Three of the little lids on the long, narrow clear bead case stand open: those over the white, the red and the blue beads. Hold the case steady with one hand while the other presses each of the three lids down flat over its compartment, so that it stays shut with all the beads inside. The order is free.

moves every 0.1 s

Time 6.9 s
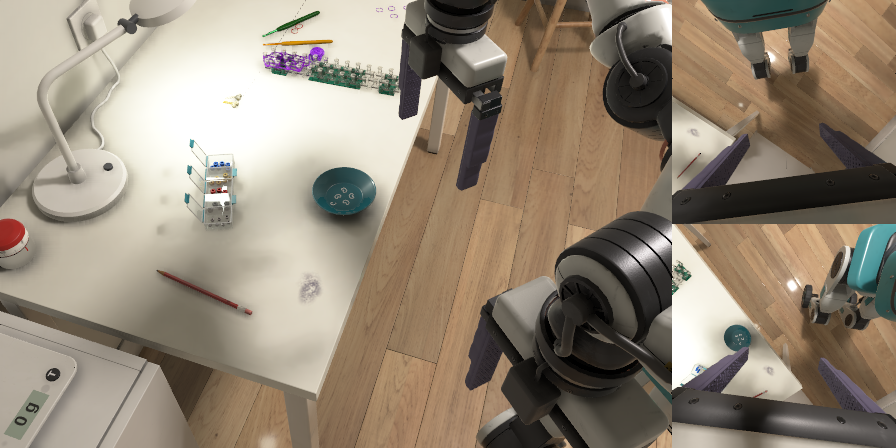C552 R528646391500600500544500410128e568589454 L538646297500600500544500410128e582583236

R500500500500500500494 L500500500500500500495
R495503504498506500500 L498505507504495499500
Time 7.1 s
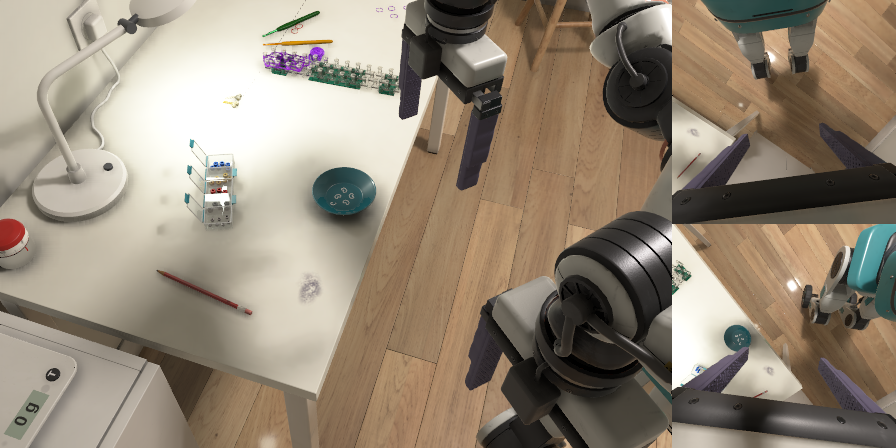C552 R528647392500600500543500410128e568589454 L538647297500600501545501411128e582583236

R488507509495516499483 L495512517511488497486
R481511515492526497500 L491519526518481495500
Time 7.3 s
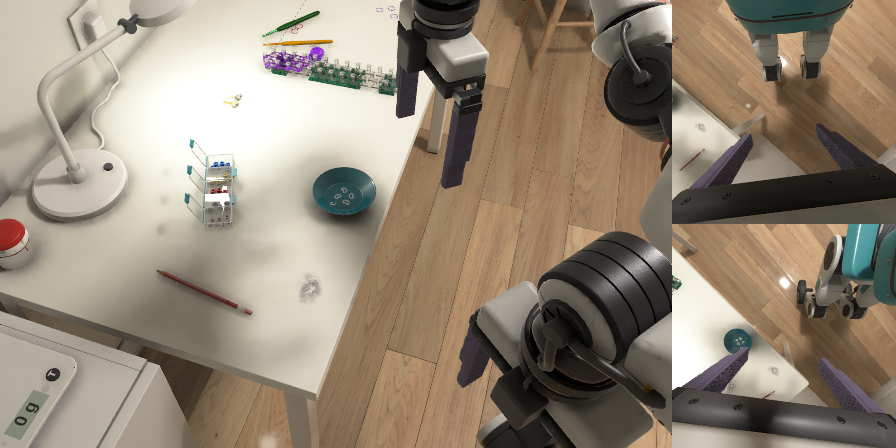C552 R525649394501600494528494404123e571590455 L537650302502599511555508417114e581586235

R475514520489534497472e523496502 L487524534524475494490
R472516522488538497500e523493500 L486526538527473494500
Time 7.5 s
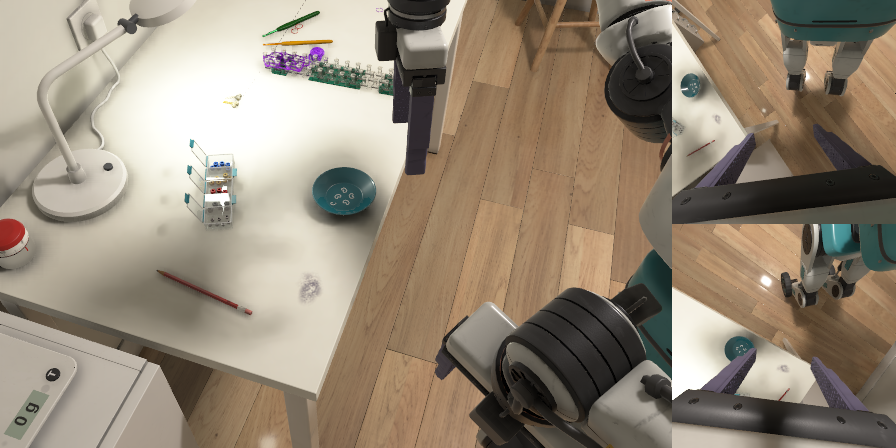C552 R519652399501599485500485401100e576590456 L534656310503595531572520433106e580593232

R471516523489539497489 L486526539527472494491
R470516523489540497500 L484525539527472493500
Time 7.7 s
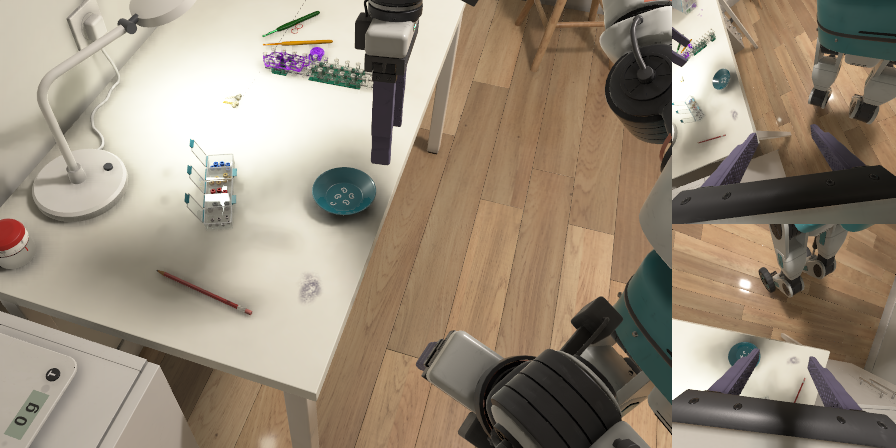C552 R512656404498597476470476408089e579589456 L530661319499587550585527455097e579602228

R469516523489540497490 L482524538527472493492e504538486
R469516524489539497500 L482524537527471494500e505537489
